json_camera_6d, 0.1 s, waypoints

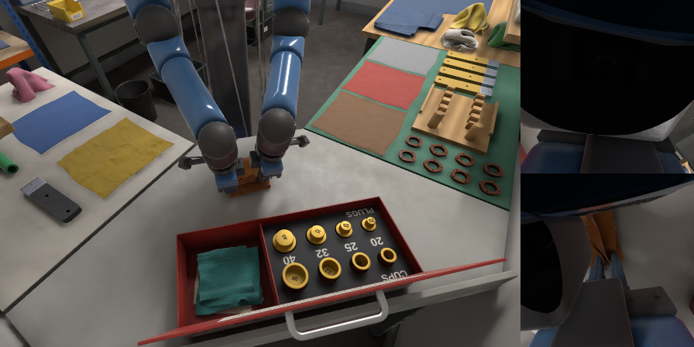R -84 33 754, 1 44 90, 20 88 -43, 16. L 9 6 771, -11 46 88, -19 -88 43, 5. Base. Camera 625, -2 -64 -77
{"right": {"position": [-0.084, 0.033, 0.754], "rotation": [0.980, -0.183, 0.081, 0.200, 0.880, -0.432], "gripper": 0.016}, "left": {"position": [0.009, 0.006, 0.771], "rotation": [-0.975, 0.121, -0.189, -0.193, -0.880, 0.433], "gripper": 0.005}, "base": [0.000, 0.000, 0.000]}

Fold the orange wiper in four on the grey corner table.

{"right": {"position": [-0.083, 0.037, 0.751], "rotation": [0.979, -0.190, 0.077, 0.203, 0.843, -0.498], "gripper": 0.017}, "left": {"position": [0.011, 0.011, 0.769], "rotation": [-0.976, 0.120, -0.182, -0.196, -0.844, 0.499], "gripper": 0.018}, "base": [0.000, 0.000, 0.000]}
